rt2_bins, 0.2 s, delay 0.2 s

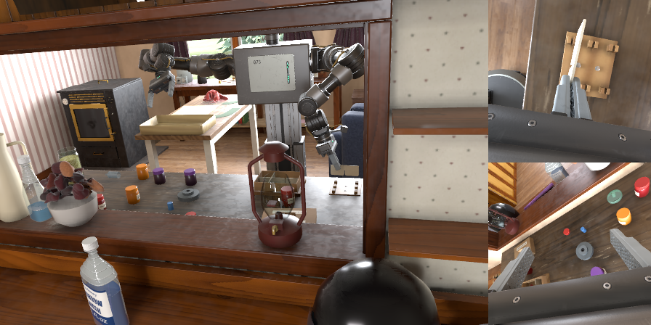R 446 -427 391, 80 14 -58, -12 -91 -39, 110. L 458 303 84, 5 38 -92, 99 -12 0, 2. Camera 2032 354 753, -89 -25 -37, -23 97 -10

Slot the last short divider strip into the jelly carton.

0 128 128 128 128 128 128 0 129 113 131 128 128 99 255
